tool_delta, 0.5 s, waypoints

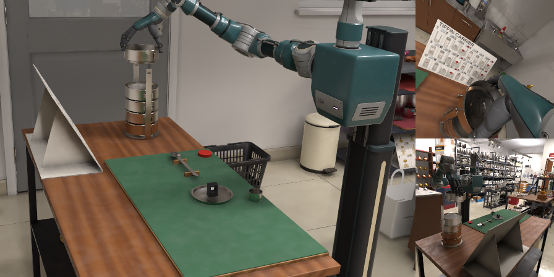R -214 403 2002, -4 100 0, -98 -4 -17, 96, tips 15 -18 120, 21 115 120, 4 115 121, -13 112 119, -28 104 103. Base. Camera 737, 2 34 94, 100 -5 0

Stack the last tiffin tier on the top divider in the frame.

R473496520500499514500t496522504i499483506m500485503r502491503l500500500 B500500500
